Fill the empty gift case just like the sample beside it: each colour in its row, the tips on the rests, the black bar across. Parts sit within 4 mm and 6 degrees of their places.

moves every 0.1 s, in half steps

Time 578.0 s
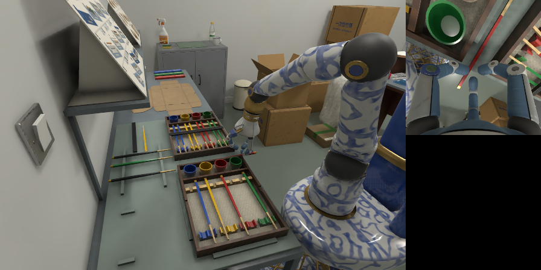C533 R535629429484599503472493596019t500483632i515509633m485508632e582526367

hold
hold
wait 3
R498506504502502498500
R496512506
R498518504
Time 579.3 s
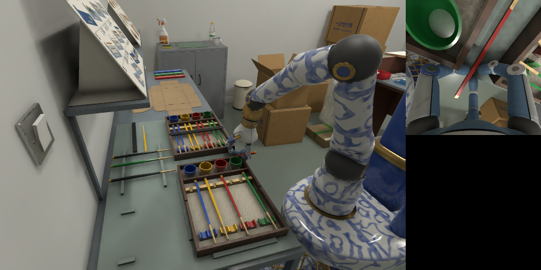C533 R534636429485599503473493596019t500483632i515509633m485509632e577527370

R500506500
hold
hold
Rt500504501i496497500m503498501
hold
Ri495497500
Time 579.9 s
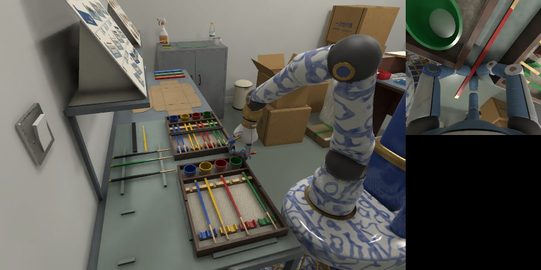C533 R534636429485599503473493596013t500486632i512507633m487508632e577527370

Rt500503501i495497500m503498501
Rt500498501i500500499m503498501
Ri501500499m503498501
Rm503497500
Rm503498501
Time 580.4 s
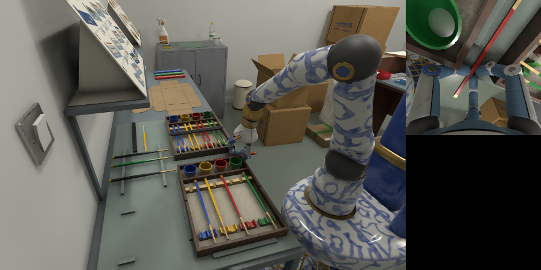C533 R534636430485599503473493596010t500485631i511507632m491506632e577527370

Rt500503499i495497497m503498498
Rt500507496i490494493m507495494
Rt500510494i486492489m511493490
Ri490493492m509493492
Ri492493493
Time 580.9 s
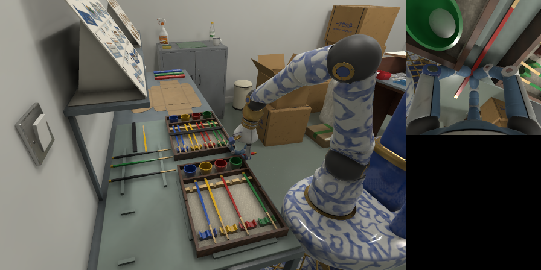C533 R534637429485599503473493596004t500486630i506506630m494505630e577527370

Ri491493492
Rm508492493
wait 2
R500490502
R500480502
R500472500t500508496i493494494m505493495
R498468498500498500500t500507497i495495496m503494497
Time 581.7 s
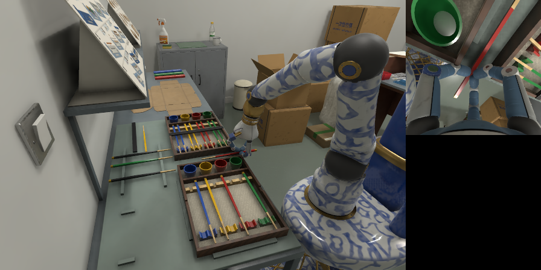C533 R534632430484599503473492596004t500486631i505505630m494505630e579527369

R496464492502492500500t500506497m506495495e516498480
R496460482502484500500
R492462466502472500500t500507496i494494494
R490470456502460498500t500508495i493494493m508494493
R488478442504448498500t500509495i492493492m509493492
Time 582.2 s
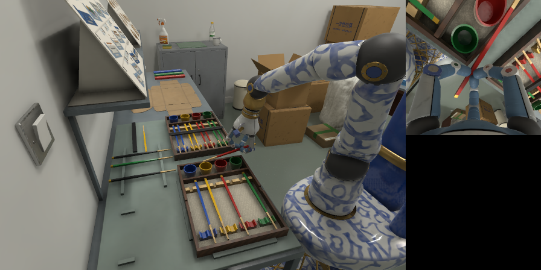C533 R532622421484599502449490585004t500487631i505506630m494506631e587526363

R483482430506438500500t500509494i491492491m510493491
R481488420506432500500
R481494416504430500500
R481498416504428502500
R481502418506428502500
